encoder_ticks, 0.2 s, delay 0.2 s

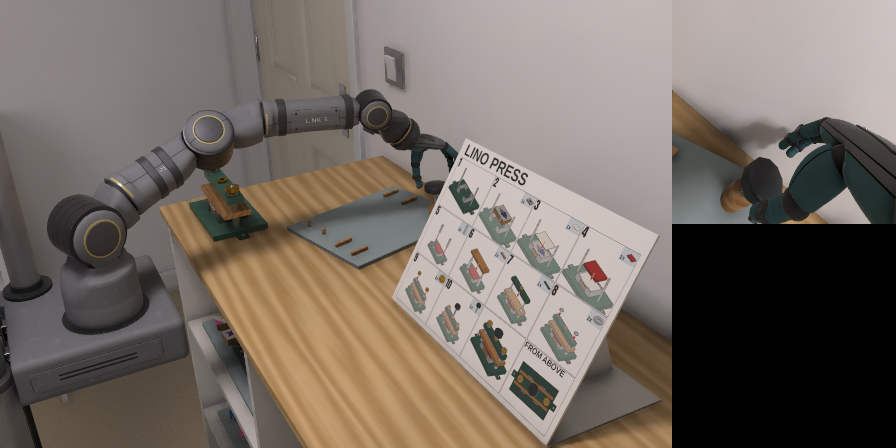R joints 160 -65 129 41 51 41 -8, 746 22 1043, 16 -2 -99, 98 -9 16, 64, tips 12 1 104, 20 77 105, 6 77 105. Torso joints 592. Base. Camera -3 -1245 1652, 34 83 -43, 91 -41 -7
3873,1310,3521,2515,2623,2509,1952,64,12,1,104,20,77,105,6,77,105,592,0,0,2048

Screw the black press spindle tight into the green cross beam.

3863,1277,3473,2516,2693,2520,1932,64,12,1,104,20,78,105,6,78,106,592,0,0,2048
